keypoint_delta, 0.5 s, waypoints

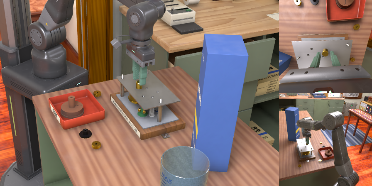R 22 709 1247, 0 100 0, -49 0 87, 33. Base. Camera 850, 2 52 85, 100 -3 0

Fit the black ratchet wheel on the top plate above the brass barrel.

R373498401498499504502499496
